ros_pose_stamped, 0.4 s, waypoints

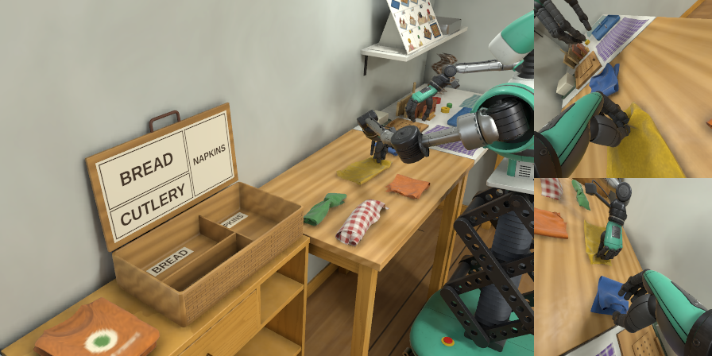R 460 -289 944, 2 1 -100, 70 71 2, 31, tips 15 24 124, 21 69 126, 4 70 125, -12 70 121, -27 72 109. L 521 -75 820, 0 3 -100, 11 99 3, 0, tips 15 -40 123, 21 -54 126, 4 -53 126, -13 -54 123, -29 -55 110. Base. Camera -218 1688 1712, 53 -71 -46, -80 -59 0
right_pose: {position: {x: 0.4595, y: -0.2890, z: 0.9442}, orientation: {x: 0.378, y: 0.926, z: 0.006, w: 0.007}}
right_gripper: {position: 0.0306}
right_thumb: {thumb_x: 0.0148, thumb_y: 0.0238, thumb_z: 0.1242}
right_index: {index_x: 0.0208, index_y: 0.0694, index_z: 0.1258}
right_middle: {middle_x: 0.0037, middle_y: 0.0695, middle_z: 0.1255}
right_ring: {ring_x: -0.0123, ring_y: 0.0699, ring_z: 0.1215}
right_little: {little_x: -0.0272, little_y: 0.0716, little_z: 0.1092}
left_pose: {position: {x: 0.5211, y: -0.0746, z: 0.8197}, orientation: {x: 0.055, y: 0.998, z: 0.015, w: 0.000}}
left_gripper: {position: 0.0000}
left_thumb: {thumb_x: 0.0150, thumb_y: -0.0402, thumb_z: 0.1232}
left_index: {index_x: 0.0211, index_y: -0.0538, index_z: 0.1262}
left_middle: {middle_x: 0.0045, middle_y: -0.0529, middle_z: 0.1255}
left_ring: {ring_x: -0.0133, ring_y: -0.0542, ring_z: 0.1225}
left_little: {little_x: -0.0291, little_y: -0.0551, little_z: 0.1100}
base: {forward: 0.0000, left: 0.0000, turn_left: 0.000}

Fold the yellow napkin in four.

right_pose: {position: {x: 0.4592, y: -0.2895, z: 0.9440}, orientation: {x: 0.379, y: 0.925, z: 0.005, w: 0.006}}
right_gripper: {position: 0.0305}
right_thumb: {thumb_x: 0.0147, thumb_y: 0.0236, thumb_z: 0.1242}
right_index: {index_x: 0.0208, index_y: 0.0696, index_z: 0.1258}
right_middle: {middle_x: 0.0037, middle_y: 0.0697, middle_z: 0.1255}
right_little: {little_x: -0.0281, little_y: 0.0718, little_z: 0.1092}
left_pose: {position: {x: 0.5219, y: -0.0770, z: 0.8207}, orientation: {x: 0.055, y: 0.998, z: 0.015, w: 0.001}}
left_gripper: {position: 0.0435}
left_thumb: {thumb_x: 0.0151, thumb_y: -0.0171, thumb_z: 0.1239}
left_index: {index_x: 0.0210, index_y: -0.0764, index_z: 0.1253}
left_middle: {middle_x: 0.0040, middle_y: -0.0755, middle_z: 0.1253}
left_ring: {ring_x: -0.0122, ring_y: -0.0757, ring_z: 0.1214}
left_little: {little_x: -0.0279, little_y: -0.0777, little_z: 0.1092}
base: {forward: 0.0003, left: 0.0000, turn_left: 0.000}
